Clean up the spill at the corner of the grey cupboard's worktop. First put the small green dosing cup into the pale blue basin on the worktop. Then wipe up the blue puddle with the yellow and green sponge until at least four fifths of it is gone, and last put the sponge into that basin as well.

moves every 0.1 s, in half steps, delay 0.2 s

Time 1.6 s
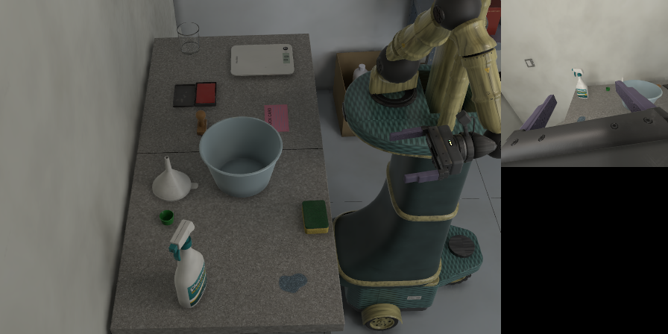C547 R573761493401507489488491599110e605701548

hold
R484508505499500497500
R459520510500502491495
R431532515499504486500
R413540519499504481497
R405544522498504478500
R404546524498504478497
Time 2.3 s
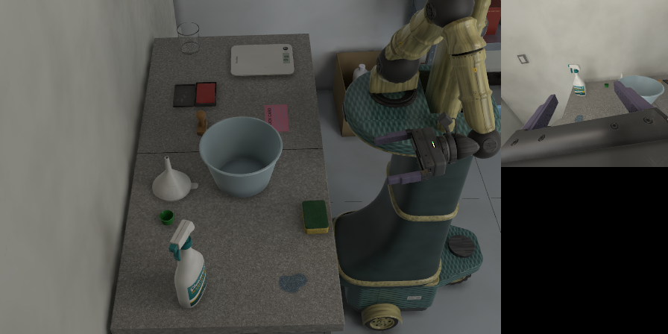C547 R559768495402516491490493599102e599699549

R405546522498504478500
R405548522501504478496
R405546522501504478500
R404546524498504478497
R406546523498504478500
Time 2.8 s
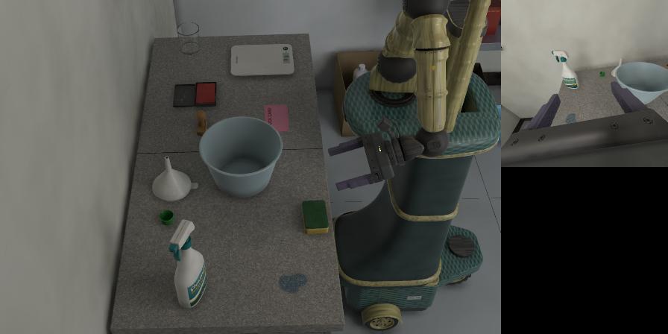C547 R533781501407536495493495600095e586697552

R407546521500504479497
R406546520500504479500
R405546522498504478497
R405544525498504478500
R408544524498504478497
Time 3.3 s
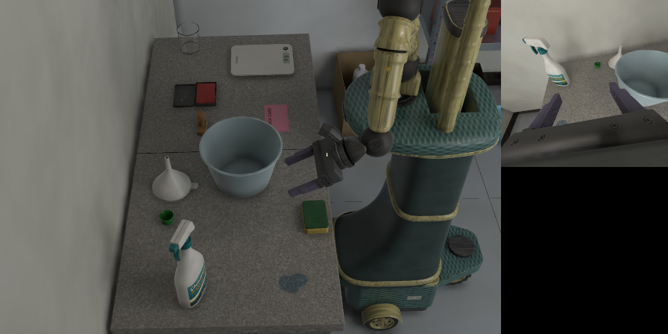C547 R507793506416553498496497600086e572700553

R407544521498504478500
R407546521498504478497
R406544523500504479500
R406544523499504481497
R407544521497504480500
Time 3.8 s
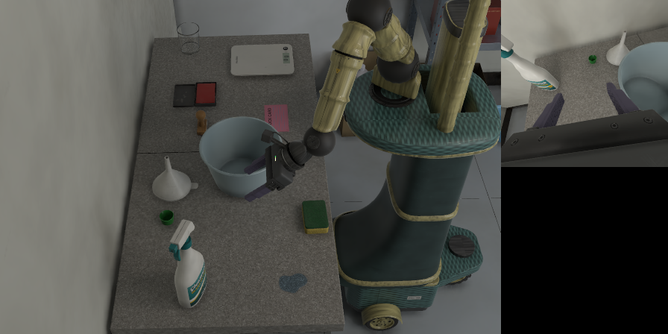C547 R482806512428569501500499600080e554706553

R407544521498506478497
R406542523498504478500
R406544523500504479497
R409546522499504481500
R415550519498502483500
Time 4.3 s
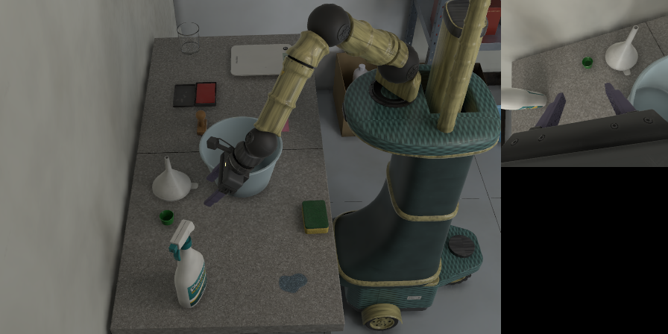C547 R453819518444583504506499600071e531719559

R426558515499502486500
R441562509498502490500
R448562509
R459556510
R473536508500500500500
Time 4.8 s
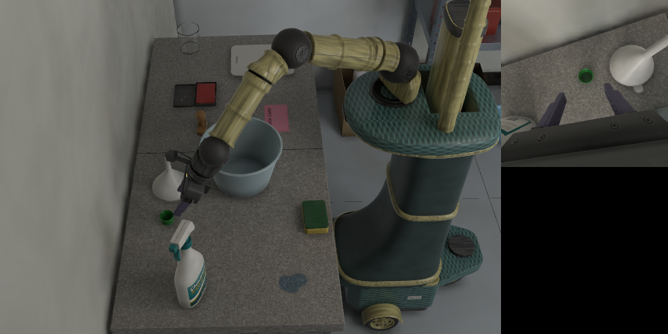C547 R436836520453588503507500600071e514741564

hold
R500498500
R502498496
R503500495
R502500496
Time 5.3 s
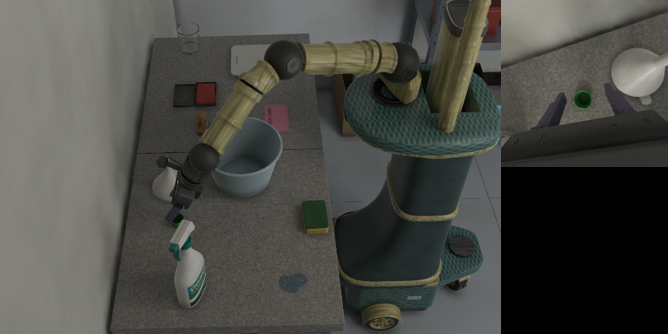C547 R433839521453588503507500600071e511746564

hold
R506502497502492496500
R517506493502480492500
R525512491501472489500
R530514491500468487500
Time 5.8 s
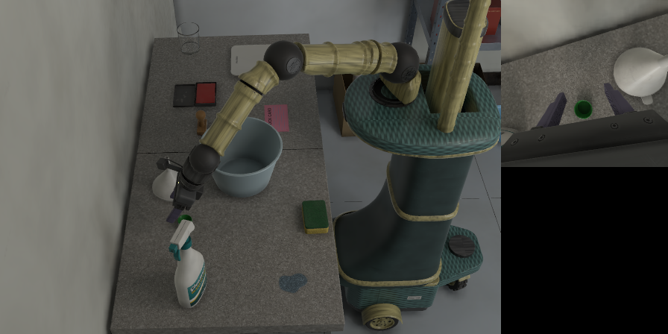C547 R435839520456590501500499600071e511746565

R532520487502466483500
R529528488502466483500
R517536489500472487500
R505544491499482493500
R501534494500490496500
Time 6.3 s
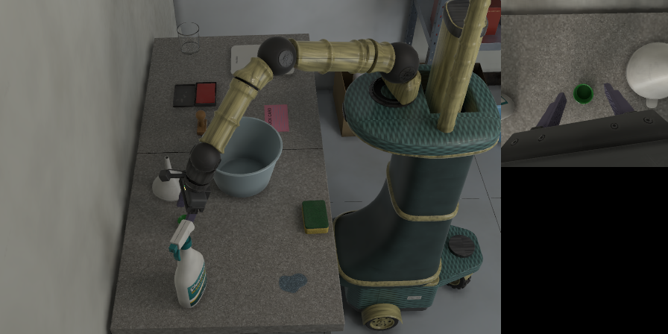C547 R442846517469595491471499596071e506750572

hold
R500500500
hold
R500500500499500502466
hold
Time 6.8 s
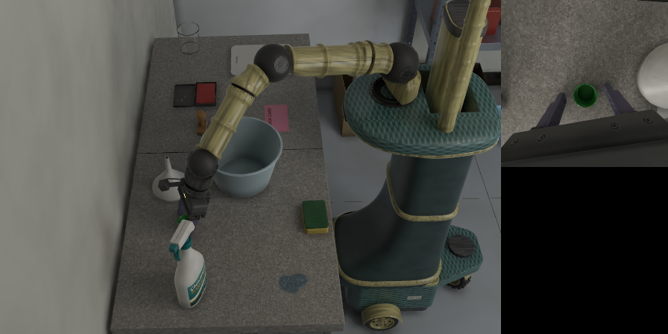C547 R442851516471595490466500594069e505754572

hold
hold
hold
R504478502
R506450506
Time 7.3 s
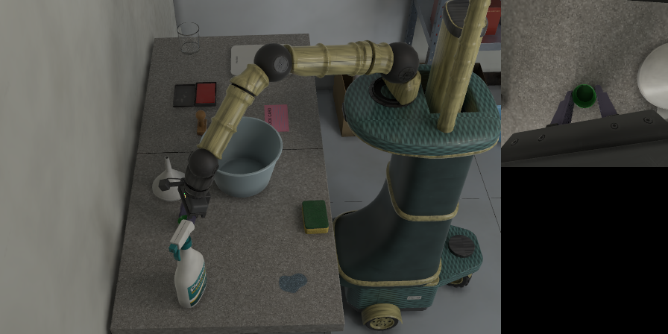C547 R442851516471595489466500594039e505754573

R515420515
R522404523500498500500
R528398528500494500500
R531400532500494500500
R535402537500494500500
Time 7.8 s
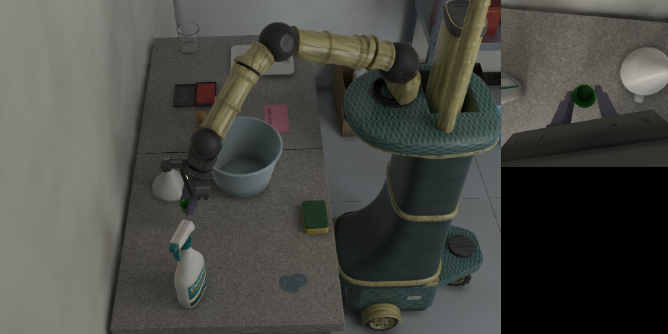C547 R446830521470595489465500594039e510737580

R539406541500494500500
R545416551499494502500
R553432562499494502500
R564454572500492500500
R570476578500492500500
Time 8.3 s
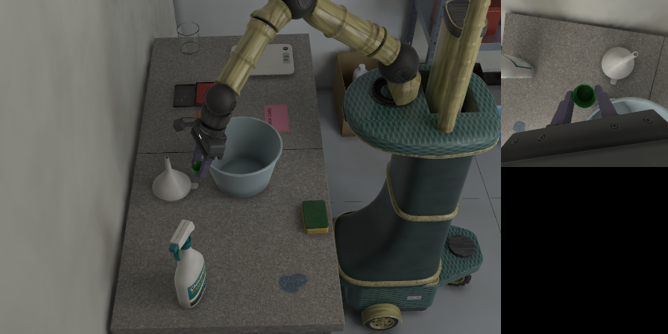C547 R458807534470594486459500591039e522715594

R573498580500494500500
R571512579500494500500
R561516569
R546514554500496500500
R527510530
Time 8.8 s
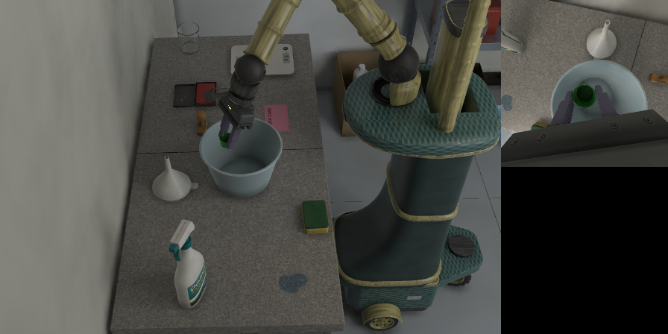C547 R476806555469594484454500589039e537702607

R511504513
hold
hold
R493524496
R489552492
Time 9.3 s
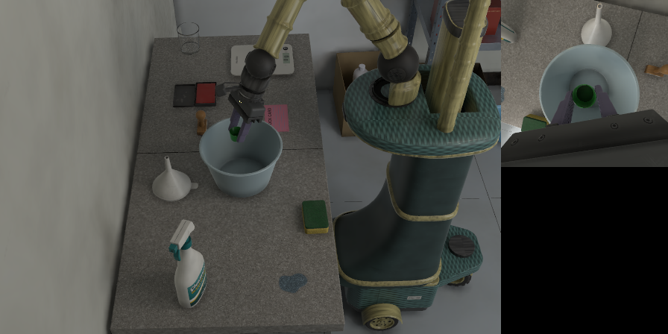C547 R479807559470594484453500588039e540700609

R483576489
R481588490
R481594490
R482594488
R482590488
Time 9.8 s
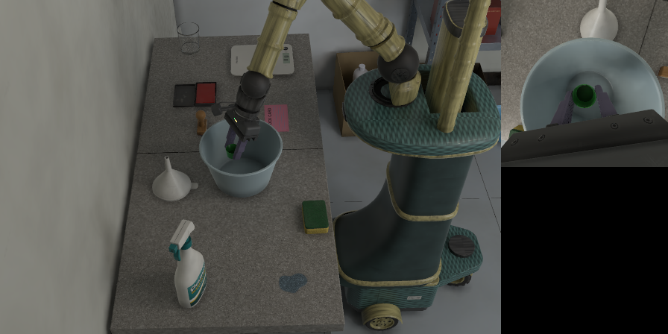C547 R474830556470594484453500588039e527710598

R482582491
R486566492
R489546494
R495524497
R497510501500500500514
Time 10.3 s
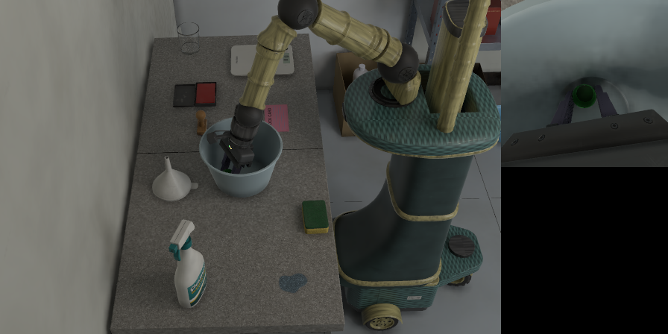C547 R470848554470594484453500588039e520722578

hold
hold
hold
hold
hold
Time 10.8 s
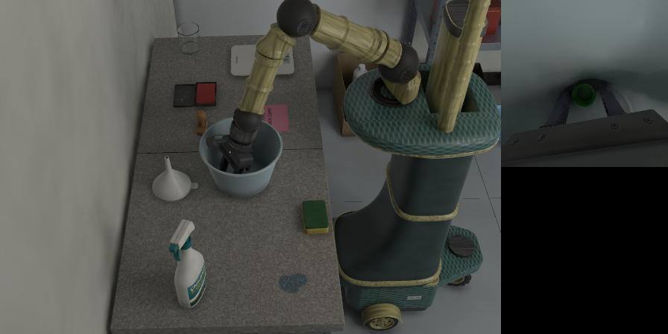C547 R470849554470594484453500588053e520723577

R509474505
R519446510500500500504
R528424515
R532414517500500500504
R535408516
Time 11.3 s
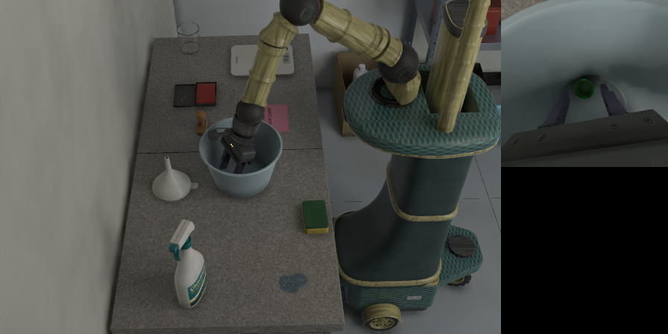C547 R474837556470594484453500588061e523715587

R541406513500496500505
R551410502500490500500
R559418486498482499504
R565434471498472499500
R569448460498466499503
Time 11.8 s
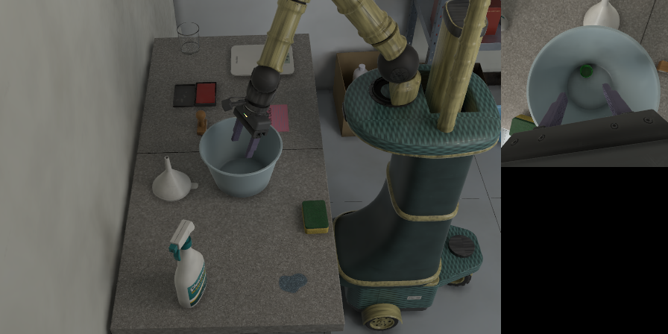C547 R486815557470594482447500585070e539700606

R568462452498464499500
R567472450498464499500
R565480451497464501500
R560488455497464501506e500502513
R557500456498464499500e479514518
